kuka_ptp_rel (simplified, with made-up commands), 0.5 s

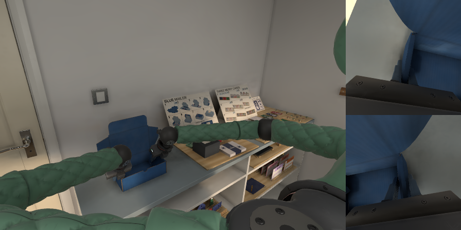R joints 74 19 -85 97 47 -74 69, 831 141 37, 50 19 -85, 23 -97 -8, 26. L joints 87 61 -104 114 50 -64 75, 788 355 19, 52 9 -85, 18 -98 0, 9. Torso joints 658. Base. Camera 4 413 604, 85 -39 -34, -42 -91 -1

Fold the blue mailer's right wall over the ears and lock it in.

R: PTP_REL {A1 1.37, A2 0.06, A3 -1.61, A4 0.86, A5 -2.42, A6 -3.10, A7 2.44}
R: GRIP(12.2)
L: PTP_REL {A1 0.03, A2 -0.06, A3 0.00, A4 0.03, A5 -0.02, A6 -0.10, A7 0.05}
L: GRIP(7.3)
